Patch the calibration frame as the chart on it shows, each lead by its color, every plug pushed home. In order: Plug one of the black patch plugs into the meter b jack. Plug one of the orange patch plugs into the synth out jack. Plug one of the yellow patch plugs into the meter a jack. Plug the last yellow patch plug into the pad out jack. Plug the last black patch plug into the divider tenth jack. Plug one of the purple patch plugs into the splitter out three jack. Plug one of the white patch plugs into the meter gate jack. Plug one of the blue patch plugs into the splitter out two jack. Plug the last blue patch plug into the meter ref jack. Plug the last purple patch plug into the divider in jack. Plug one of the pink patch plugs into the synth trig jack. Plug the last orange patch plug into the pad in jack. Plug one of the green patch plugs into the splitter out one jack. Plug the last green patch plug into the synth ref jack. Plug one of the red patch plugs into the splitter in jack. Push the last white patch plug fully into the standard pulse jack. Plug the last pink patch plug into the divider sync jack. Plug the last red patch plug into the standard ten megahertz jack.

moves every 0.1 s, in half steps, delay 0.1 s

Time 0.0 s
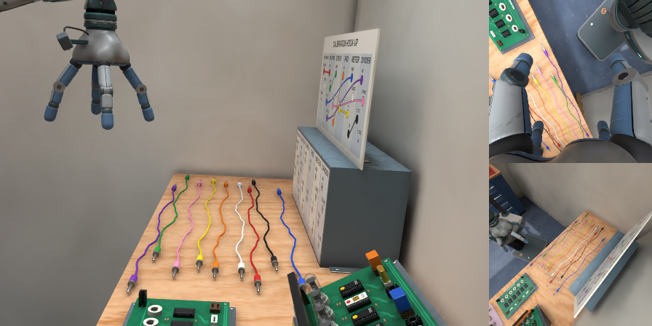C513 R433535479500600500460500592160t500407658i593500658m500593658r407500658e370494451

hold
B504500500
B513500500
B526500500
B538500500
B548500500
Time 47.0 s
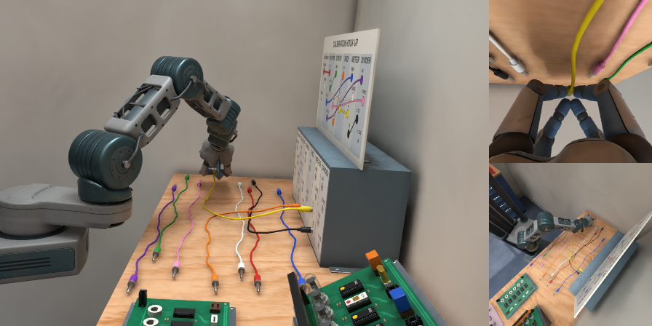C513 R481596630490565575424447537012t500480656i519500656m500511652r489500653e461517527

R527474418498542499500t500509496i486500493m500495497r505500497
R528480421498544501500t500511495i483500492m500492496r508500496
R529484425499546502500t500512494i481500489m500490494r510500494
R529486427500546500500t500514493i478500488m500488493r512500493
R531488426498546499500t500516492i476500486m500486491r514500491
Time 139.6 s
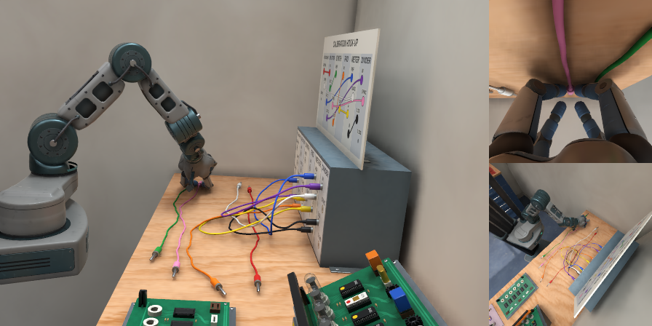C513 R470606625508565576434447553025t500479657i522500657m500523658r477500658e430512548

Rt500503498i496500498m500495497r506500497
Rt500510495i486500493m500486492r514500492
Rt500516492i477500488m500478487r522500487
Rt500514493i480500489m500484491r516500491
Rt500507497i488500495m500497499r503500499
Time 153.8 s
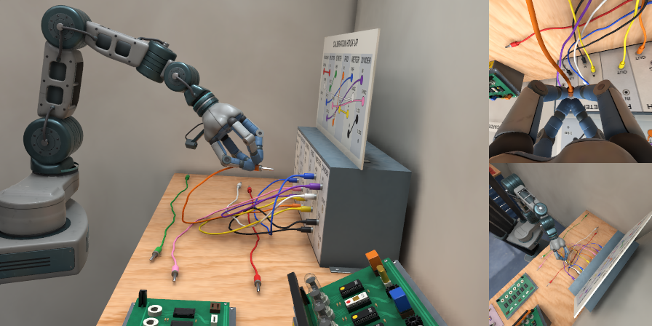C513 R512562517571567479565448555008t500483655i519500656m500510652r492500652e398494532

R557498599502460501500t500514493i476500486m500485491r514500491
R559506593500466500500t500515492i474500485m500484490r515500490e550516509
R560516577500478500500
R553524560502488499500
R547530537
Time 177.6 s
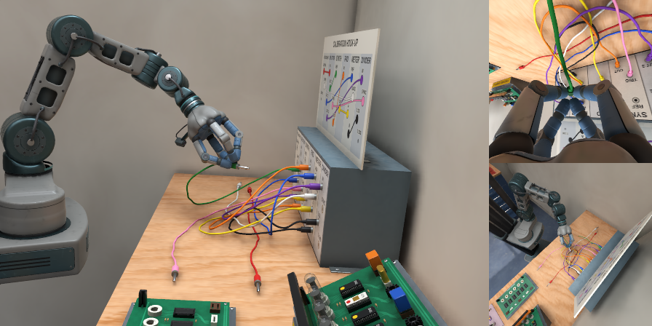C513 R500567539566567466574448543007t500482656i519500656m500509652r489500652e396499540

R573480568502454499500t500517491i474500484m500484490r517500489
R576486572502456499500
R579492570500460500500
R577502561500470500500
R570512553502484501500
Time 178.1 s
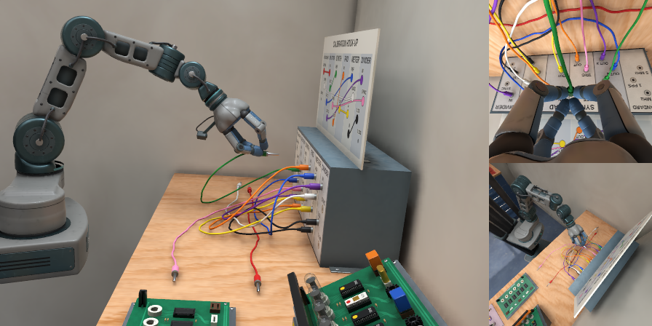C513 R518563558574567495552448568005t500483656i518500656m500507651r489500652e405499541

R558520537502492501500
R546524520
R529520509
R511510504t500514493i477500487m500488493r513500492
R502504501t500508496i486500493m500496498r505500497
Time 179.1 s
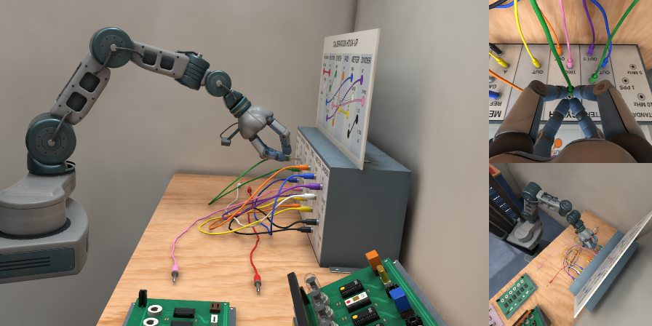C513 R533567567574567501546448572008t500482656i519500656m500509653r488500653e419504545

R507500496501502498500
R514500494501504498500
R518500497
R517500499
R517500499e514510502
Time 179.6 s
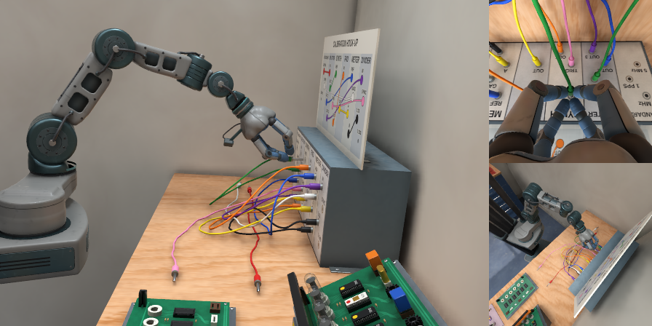C513 R535567566575567500547447571008t500482656i519500656m500509652r488500653e421505545

R515500500e511512504
R508498500
hold
R501500498
hold
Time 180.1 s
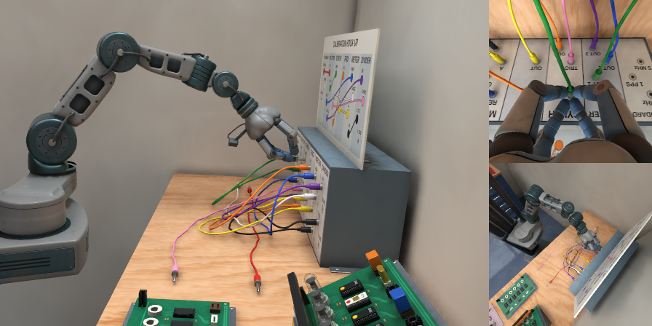C513 R538567567575567500547447571008t500482656i519500656m500509652r488500653e423506546

hold
R504500499
R506500500t500511495i483500491m500492496r509500495
R511500499t500512494i481500490m500490494r511500494
R515498498499500496500t500514493i478500488m500488493r513500492
R521500500500500492500t500516491i474500484m500485490r517500489
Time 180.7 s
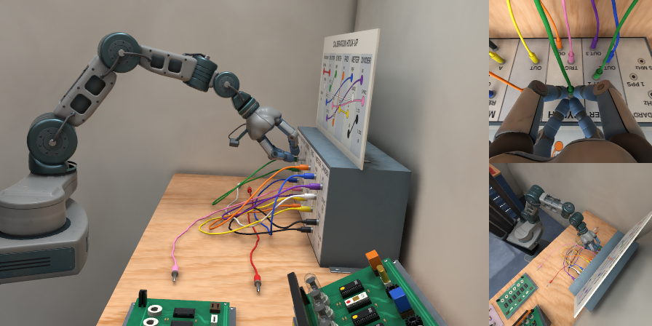C513 R539567566574567500547447571006t500482656i519500656m500508652r488500653e424507546

R521500500500500487500t500519489i470500480m500481486r521500486
R521498500500500485500t500522487i466500477m500478483r524500483
R525498499500500485500t500524485i463500473m500475480r527500479
R530498499502502488500t500526482i460500469m500472476r531500475
R528498498501502490500
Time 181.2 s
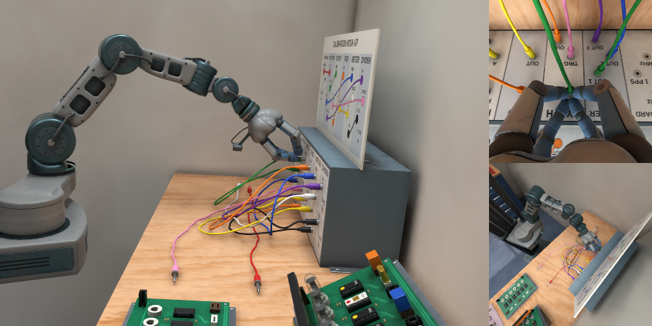C513 R542567567580560500542444571003t500484655i518500656m500506651r489500652e425508546

R520498498t500526483
hold
hold
R511498497t500522486i466500474m500476480r527500479
R507498498t500510495i481500489m500492494r512500492
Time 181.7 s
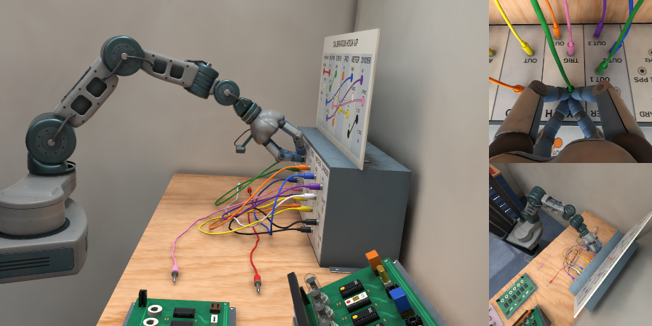C513 R543567567581558500541443571002t500485654i516500655m500506651r490500652e426509547

R503498497t500495501i502500500m500513504r492500503
R499498498t500489503i510500502m500520506r485500505
R484496497t500488504i512500503m500518506
R467490498t500490503i512500503m500514505r486500505
R449480501t500497501m500509503r490500503
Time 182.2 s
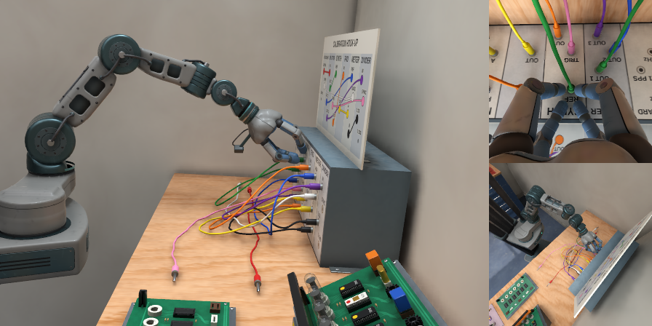C513 R541566566582557500540442571029t500474658i525500657m500522656r478500656e423508546

R432476504499498502500t500501500i501500501m500503501r497500501
R413472511499496504500t500502499i498500500
R400472518499492504500m500499500r501500500
R393476528500480506500
R396484533500468508500
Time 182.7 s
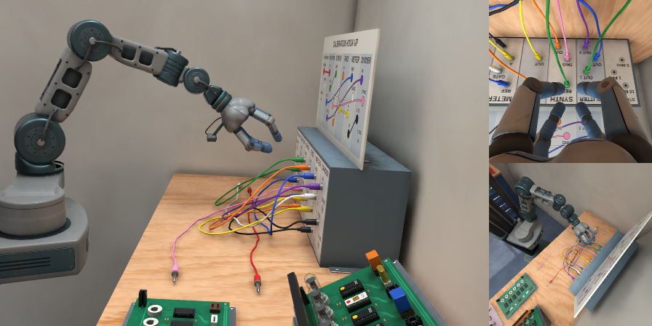C513 R520560570581558504537443573034t500474657i527500658m500527658r473500658e406501543

R409494537498460508500
R426504542498454508500
R445512544498450506500
R458516542498450506500
R469518541498450506500
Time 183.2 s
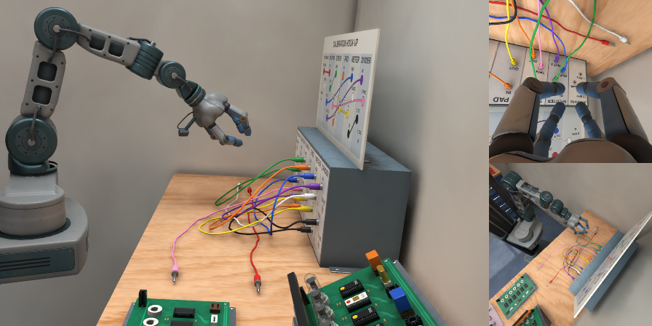C513 R500560580571563533510445583033t500474657i527500658m500526658r473500658e390495535

R475522540499450504500
R481526540499450504500e543514496
R487528542499450502500
R492532541499450502500
R500536542499450502500
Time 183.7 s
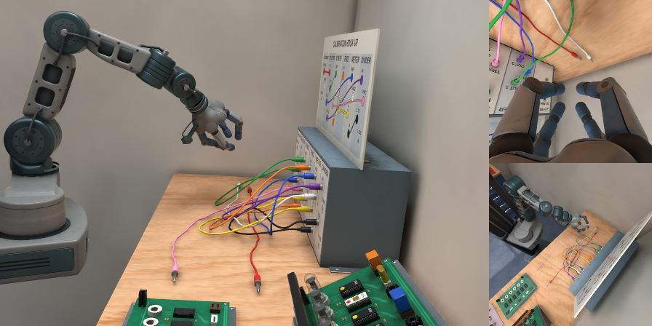C513 R493566592549565558475447581033t500474657i527500658m500526658r473500658e398497533

R505540544500448500500
R510542543502450501500
R519550548502450501500
R529560549500452500500
R544572549500456500500
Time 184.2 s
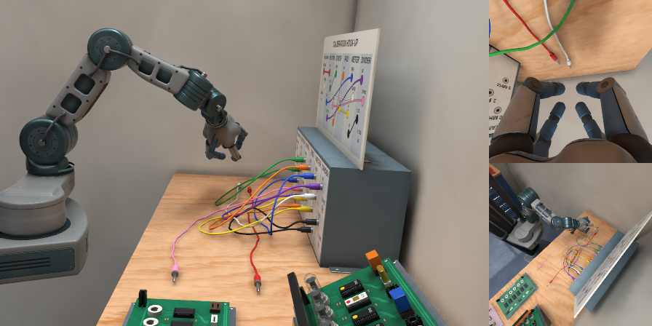C513 R495578604519566573442447562033t500474657i527500658m500526658r473500658e422505535

R555578546502464501500
R560576535502480501500
R558564524
R548548513
R540536506
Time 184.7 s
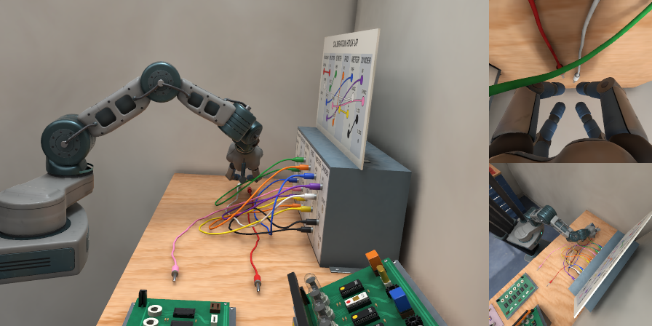C513 R508596614502566575431447549033t500474657i527500658m500526658r473500658e451522540

R525520501
hold
hold
R500500500500500500500
hold
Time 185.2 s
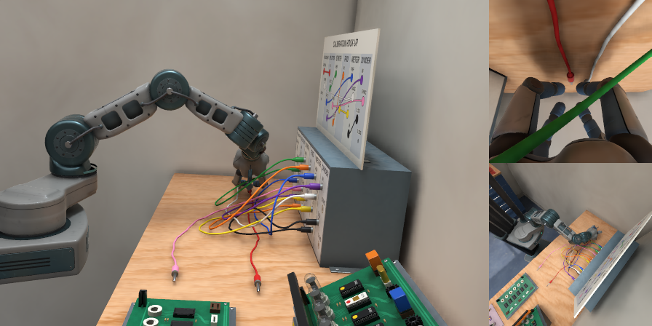C513 R512599614503566575431447549033t500474657i527500658m500526658r473500658e456527540

hold
R500518506500494500500
R502534513500490500500
R504540514500492500500
R501528511
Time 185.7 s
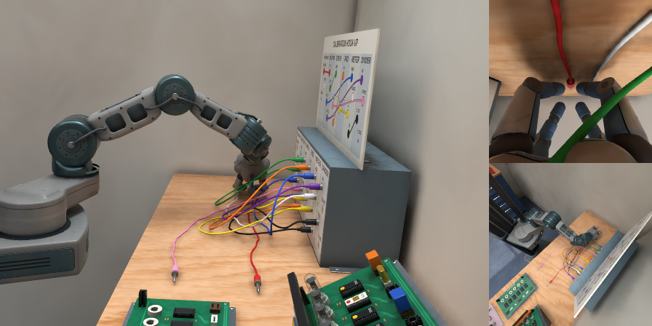C513 R512604616499566575429447546033t500474657i527500658m500526658r473500658e459530541

R498514506
hold
R499508502t500499501
Ri503500501
Rt500498502
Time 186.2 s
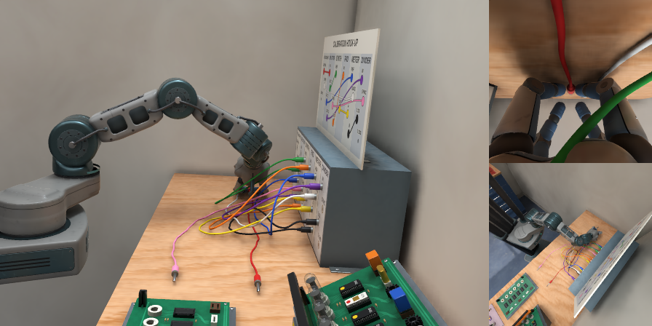C513 R512606617499565576428447545031t500476657i524500657m500526658r473500658e461532542

Rt500503501i497500501m500494500r506500500
Rt500503501
Rt500504501i497500501m500494500r506500500
Rt500500499i501500500m500498499r502500499
Rt500506497i491500496m500490495r511500495
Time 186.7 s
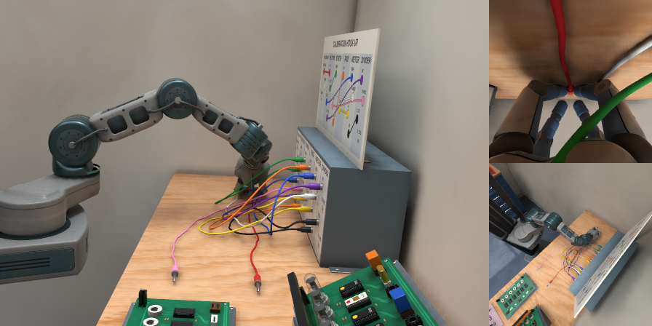C513 R512606617499566576428447545021t500480658i521500657m500520658r479500658e461532542

Rt500512493i481500490m500481489r519500489
Rt500516492i476500486m500477486r523500486
Rm500484490r516500490
Rt500509496i485500493m500494497r506500497
Rt500504499i493500497m500501501r499500501
Rt500504498
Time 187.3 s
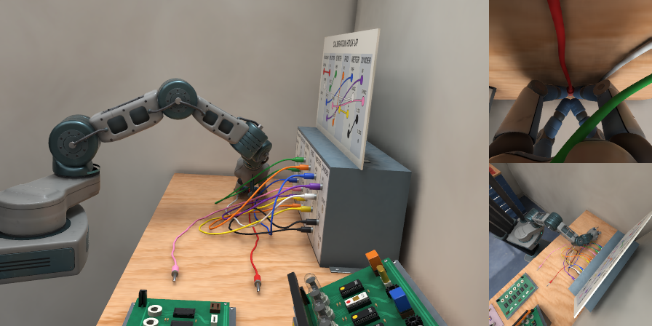C513 R512607617499566575428447545008t500482656i518500656m500509652r490500652e461532542

Rt500506497i490500495m500498499r502500499
Rt500508496i487500494m500495497r505500497
R500500500t500511495i483500491m500490494r510500494
R500496500t500506497i490500495m500497498r503500498
R500492500m500499499r502500499
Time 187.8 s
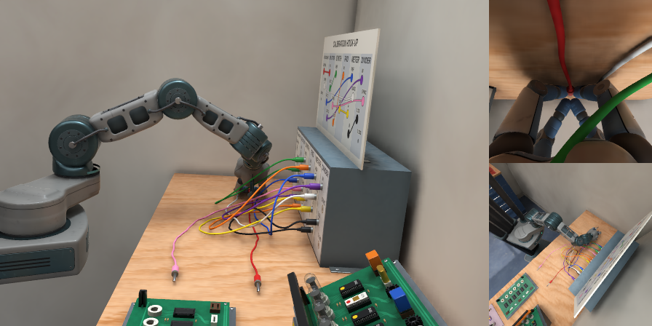C513 R512607617499566575428447545009t500481656i518500656m500510652r490500652e461532542

R500482500
R498472499m500498499
R480464498
R462458495e457468497
R447444488500508500500
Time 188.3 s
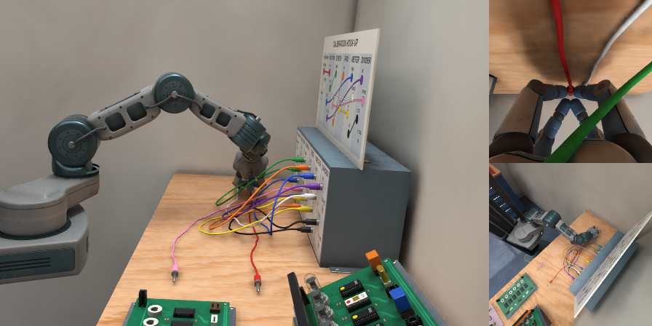C513 R509600617499565576429447545011t500481656i519500656m500511653r489500653e458528541

R448432480500518500500t500507497i489500494m500496498r504500498
R460432473498532501500
R477442472498542501500t500509496i486500492m500493496r507500496
R492452472498548501500t500511495i483500491m500491495r509500495
R500460473498548499500t500513494i481500489m500489493r512500493
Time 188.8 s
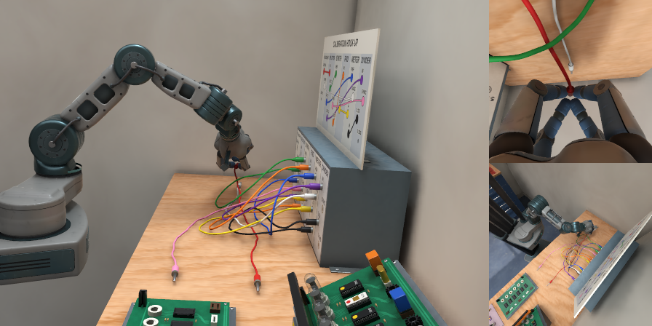C513 R500585611518566573443447562010t500481656i518500656m500510652r490500652e435513539

R506466475500548500500t500514492i478500487m500486491r514500491
R510470476500550500500t500516491i475500485m500484489r516500489
R515472477498550499500t500515492m500485490r515500490
R518472476498550499500
R522474477499548502500
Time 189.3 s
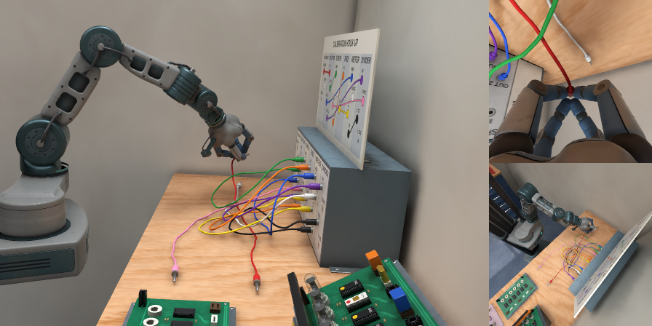C513 R503576604547566558475447581008t500482655i518500655m500509651r491500652e415504540

R523476478500548500500
R527478479498550499500
R529480480498550499500
R534480479500550500500
R540482479500550500500
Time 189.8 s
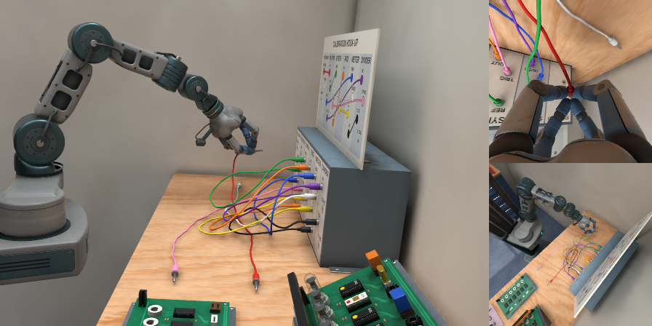C513 R510570597567567533512447584008t500482655i518500655m500509651r491500652e407502544

R547482477498548499500
R553484477498546499500
R563488478500538500500t500512494i479500488m500488493r512500493
R569494479500528500500t500514493i477500486m500486491r514500491e555534533
R564502484t500513494i479500488m500488493r512500493
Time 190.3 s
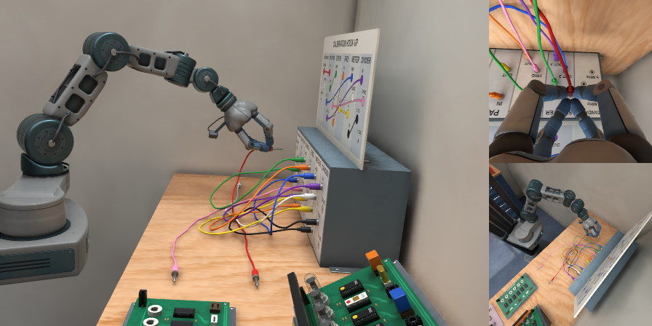C513 R524566590574567505543447573008t500482655i518500655m500509652r491500652e414507553

R549506492t500507497i487500494m500496498r504500498
R528504496501500498500t500505497i490499495m500499499r501500499
Rt500505498i491499496m500499500
Rm500498499r502500499
hold
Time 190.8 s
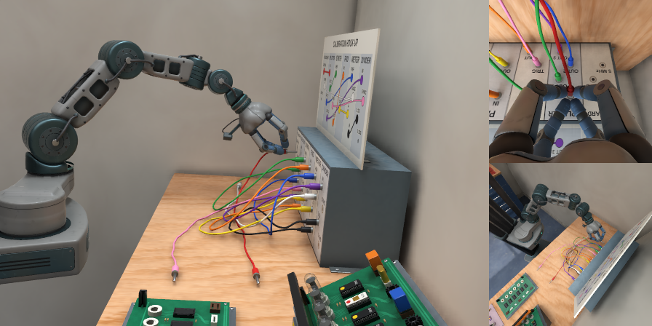C513 R533567588575567502546447572011t500481656i518500656m500511653r489500653e422511556

hold
R508502500500498506500
R514502502499496510500
R519502500500498508500
R517500499
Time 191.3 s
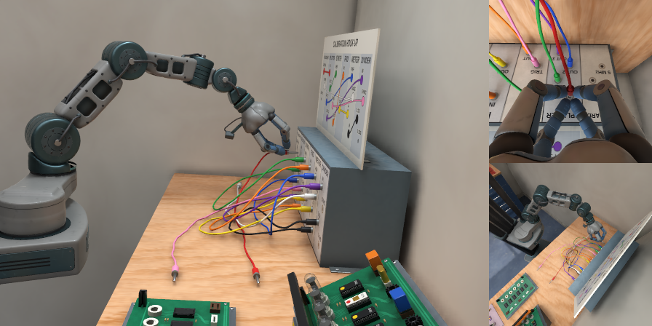C513 R535568589572570503547449572011t500481656i519500656m500511653r489500653e425511556

R515498500
R517498499
R511500499
hold
R500500500
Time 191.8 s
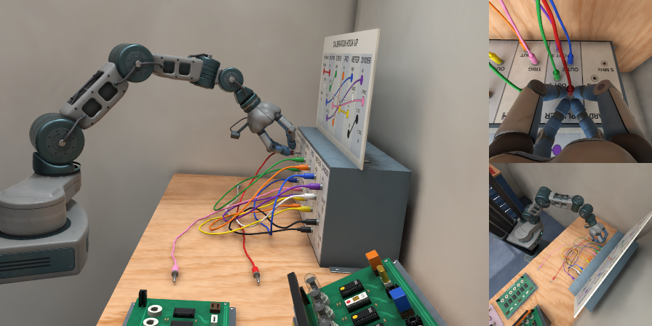C513 R538568589571570503547450572011t500481656i519500656m500511653r489500653e429513556

hold
hold
hold
R502500501t500508496i488500494m500495497r505500497
R506500500t500512494i483500490m500490494r510500494
R511500499501498498500i482500490
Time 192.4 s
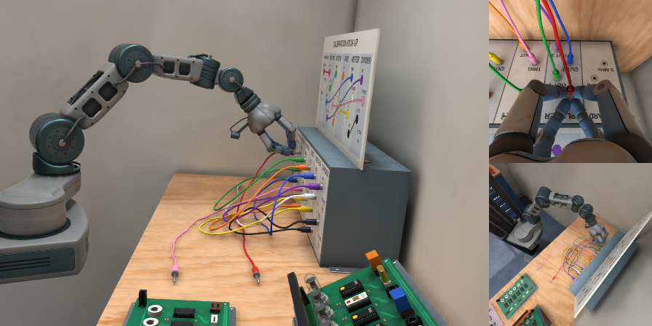C513 R539568589571570503547449572010t500481656i518500656m500511652r489500653e429513556

R515498500500500494500t500512494i482500490m500490494r510500494
R519498500501500490500t500515492i477500487m500486491r514500491
R523500499501500484500t500518490i473500484m500482488r518500488
R524500497501500482500t500521488i470500480m500478485r522500485
R523498499501500482500t500523486i466500476m500475481r525500481
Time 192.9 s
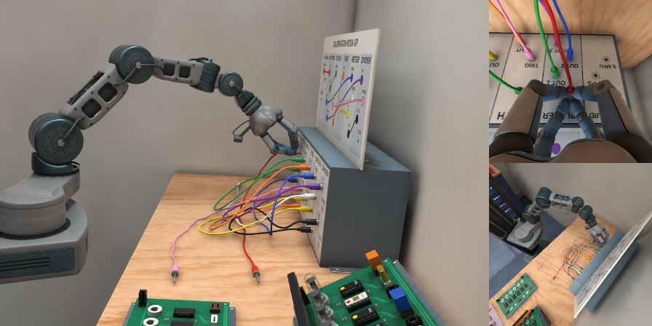C513 R541568589576565503543446573007t500482655i517500655m500509651r491500652e429514557

R530500499500500485500t500526484i463500472m500472478r528500477
R534498498502500488500t500527483i462500471m500471476r530500476
R534498498501500490500
hold
hold
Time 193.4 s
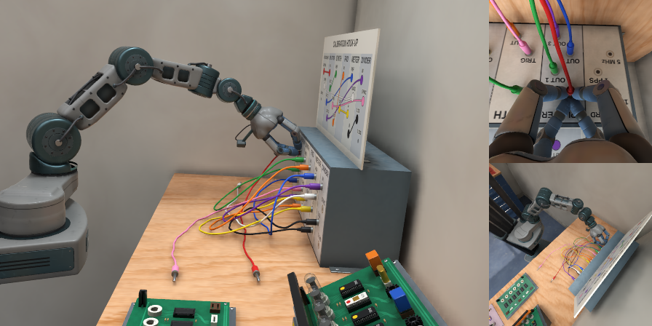C513 R544568589581559504538443573006t500483655i516500655m500508651r492500652e429515557

R511498499t500526483r529500476
R506498500t500519489i472500481m500481486r520500485
R502498499t500504498i492500496m500501500r500500499
R499496498t500493502i508500502m500516505r484500505
R486492498t500491503i510500503m500517506r483500506
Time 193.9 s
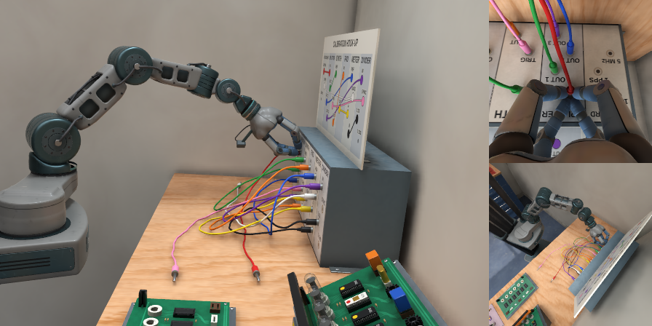C513 R543567589581558504538442572010t500481655i518500655m500510652r490500652e428514557

R467486498t500492502i510500502m500515505r484500505
R448480501i507500502m500512504r487500504
R429474506t500499500i502500500m500504501r495500501
R411472511499500504500t500501500i499500500r499500501
R397474517500500506500m500499500r501500500
